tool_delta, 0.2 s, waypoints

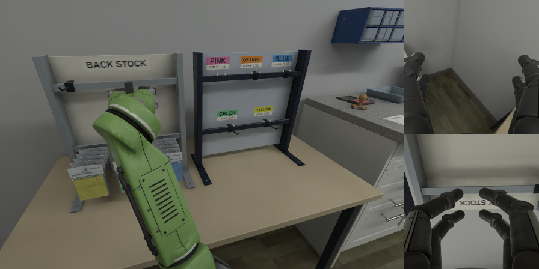R -179 147 501, -28 9 96, -96 0 -28, 22, tips 18 -19 147, 18 19 147, -18 19 147, -18 -19 146. L -608 135 149, -87 20 44, 40 -21 89, 126, tips 18 74 147, 18 -74 147, -18 -74 147, -18 74 147. Base. Head -5 27. Camera 506, 0 46 89, 100 0 0

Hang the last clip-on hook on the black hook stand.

R501553502500500500499t500500500i500500500m500500500r500500500 L500500500 B500500500 E499500
